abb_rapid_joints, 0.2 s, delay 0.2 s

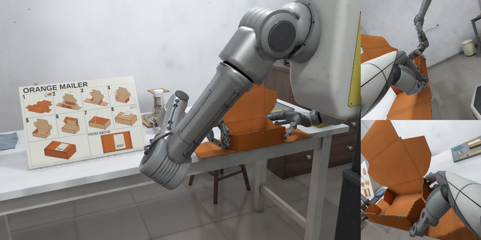R joints 49 61 -96 122 129 33 4, 478 -94 790, 1 89 -45, 100 0 3, 104, tips 8 -13 131, 26 132 124, 8 130 126, -13 119 128. L joints 5 39 -15 114 101 -74 -56, 426 157 790, -14 -50 -85, -8 86 -50, 0, tips 17 -42 134, 25 -52 135, 6 -54 135, -11 -55 131. Torso joints 718. Base. Camera -555 670 1263, 89 -31 -32, -34 -94 -3
T_ROB_R: MoveAbsJ [49.1,61.2,-96.3,122.3,129.3,32.6,4.5], vmax, fine, tool0;
T_ROB_R: g_MoveTo 103.7;
T_ROB_R: Set_thumb [8.5,-13.2,130.7];
T_ROB_R: Set_index [26.4,131.9,123.5];
T_ROB_R: Set_middle [7.8,130.2,126.4];
T_ROB_R: Set_ring [-13.2,119.4,128.3];
T_ROB_L: MoveAbsJ [5.4,38.6,-15.2,114.0,100.9,-73.6,-56.5], vmax, fine, tool0;
T_ROB_L: g_MoveTo 0.0;
T_ROB_L: Set_thumb [17.1,-41.6,133.8];
T_ROB_L: Set_index [25.0,-52.2,135.0];
T_ROB_L: Set_middle [6.2,-53.5,134.6];
T_ROB_L: Set_ring [-10.9,-54.8,131.1];
Set_torso [718.4];
Set_base [0.0,0.0,0.0];

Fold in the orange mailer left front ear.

T_ROB_R: MoveAbsJ [48.7,61.1,-96.2,121.9,128.7,31.6,5.6], vmax, fine, tool0;
T_ROB_R: Set_thumb [12.4,24.7,132.7];
T_ROB_R: Set_index [22.6,112.6,131.6];
T_ROB_R: Set_middle [3.7,105.3,131.4];
T_ROB_R: Set_ring [-11.3,109.9,131.1];
T_ROB_L: MoveAbsJ [16.4,35.9,-24.7,110.7,91.4,-74.9,-43.7], vmax, fine, tool0;
T_ROB_L: Set_thumb [18.1,-44.8,132.8];
T_ROB_L: Set_index [25.8,-55.2,135.0];
T_ROB_L: Set_middle [6.4,-53.9,134.8];
T_ROB_L: Set_ring [-11.0,-55.9,131.3];
